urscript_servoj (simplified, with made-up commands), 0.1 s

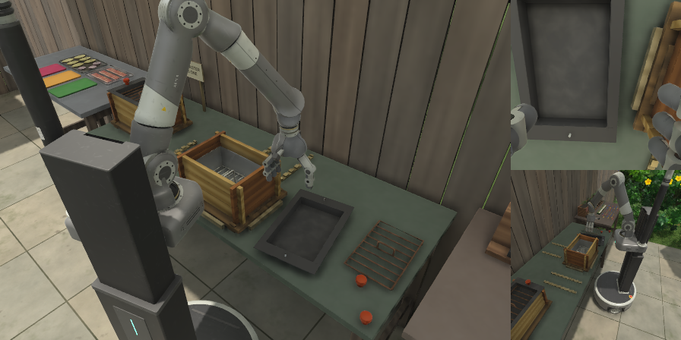R joints 14 22 -25 122 1 42 -138, 413 -274 235, -1 -5 -100, 18 98 -5, 116, tips 0 -71 176, 30 69 178, 0 68 178, -30 69 178. Torso joints 827. Base. Camera -545 -602 1016, 72 35 -59, 41 -91 -4
servoj([0.2453, 0.3917, -0.4414, 2.1373, 0.0181, 0.7370, -2.4011])
rq_move(60)
set_thumb([0.000, -0.071, 0.176])
set_index([0.030, 0.069, 0.178])
set_middle([0.000, 0.068, 0.178])
set_ring([-0.030, 0.069, 0.178])
set_torso([0.827])
set_base([0.000, 0.000, 0.0000])

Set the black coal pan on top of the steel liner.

servoj([0.3370, 0.4793, -0.4324, 2.1004, 0.0894, 0.6714, -2.5240])
rq_move(59)
set_middle([0.000, 0.069, 0.178])
set_base([0.000, 0.000, -0.0001])
